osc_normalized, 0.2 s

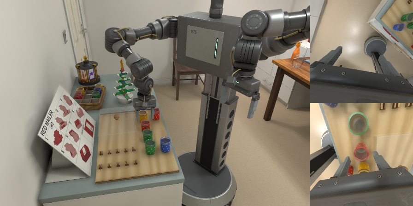R 449 -107 103, 0 0 -100, 89 -45 0, 68. L 408 351 358, 0 0 -100, -19 -98 0, 110. Base. Camera 1099 646 801, -59 -62 -52, -72 70 -1

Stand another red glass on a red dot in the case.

[-0.006, 0.001, -0.108, -0.007, -0.012, 0.000, -0.24, 0.000, 0.000, 0.000, 0.000, 0.000, 0.000, -1.00, 0.000, 0.000, 0.000]
